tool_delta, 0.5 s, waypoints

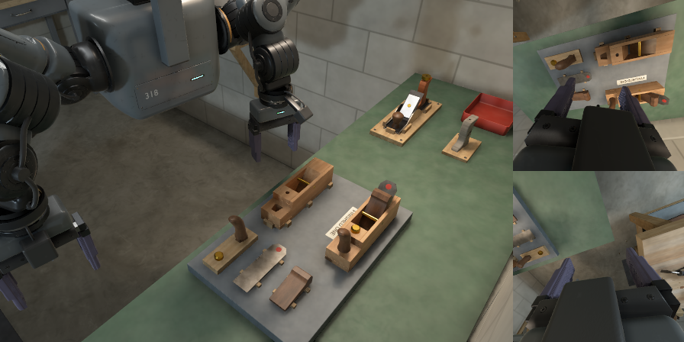R -299 482 345, 0 100 0, -78 0 -62, 94. L 27 533 708, -1 100 0, 91 1 42, 79. Base. Camera 803, -2 64 77, 100 3 0

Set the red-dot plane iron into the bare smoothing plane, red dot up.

R500500500 L457505563505507384484
